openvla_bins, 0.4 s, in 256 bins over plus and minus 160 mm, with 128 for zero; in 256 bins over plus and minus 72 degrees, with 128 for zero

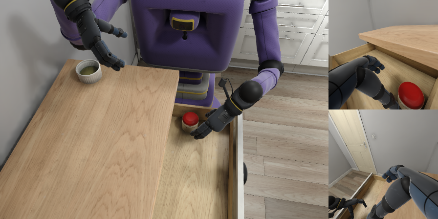R -110 -152 645, 74 37 56, -5 86 -50, 83, tips 17 -11 104, 26 92 107, 7 92 107. L 132 53 905, -43 30 85, 52 -68 51, 82, tips 17 8 105, 26 -89 107, 7 -89 107. Camera 1575, -2 -61 -79

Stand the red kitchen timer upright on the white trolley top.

128 128 128 128 128 128 255 128 128 128 128 128 128 128 128 128 119 127 130 133 152 162 255 128 128 128 128 128 128 128 128 128
